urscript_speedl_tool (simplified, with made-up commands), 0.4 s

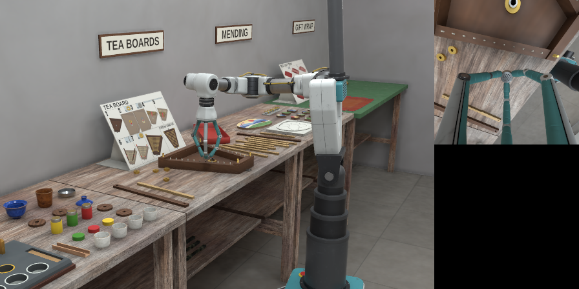R -40 598 2042, 0 100 0, 84 0 -54, 24, tips 0 -18 198, 16 10 198, -15 9 198. Base. Camera 687, 0 26 97, 100 -1 0

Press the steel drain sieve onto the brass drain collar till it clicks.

speedl(in_tool([0.198, -0.100, 0.015, 0.00, 0.01, 0.15]), a=5)
rq_move(241)
set_thumb([0.000, 0.000, 0.000])
set_index([-0.003, 0.001, 0.000])
set_middle([0.000, 0.000, 0.000])
set_base([0.000, 0.000, 0.000])
